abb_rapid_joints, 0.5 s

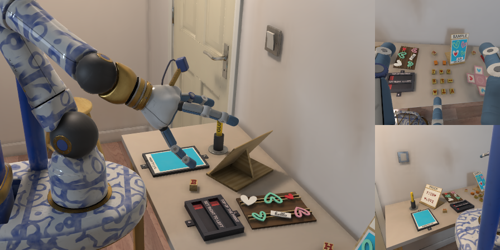R joints 27 -33 -28 142 53 41 20, 346 -174 376, 87 0 -50, -17 -94 -29, 142, tips 0 -82 147, 71 41 147, -71 41 147. Torso joints 528. Camera 160 -940 770, 16 88 -44, 99 -17 3
MoveAbsJ [27.0,-32.7,-27.9,142.2,53.4,41.0,19.8], vmax, fine, tool0;
g_MoveTo 142.1;
Set_thumb [0.0,-81.8,146.7];
Set_index [70.7,40.8,146.8];
Set_middle [-70.7,40.8,146.8];
Set_torso [528.4];

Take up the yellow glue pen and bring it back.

MoveAbsJ [26.6,-30.1,-22.6,139.0,49.3,41.0,21.6], vmax, fine, tool0;
g_MoveTo 124.2;
Set_thumb [0.0,-69.5,146.8];
Set_index [60.0,34.4,146.9];
Set_middle [-60.0,34.4,146.9];
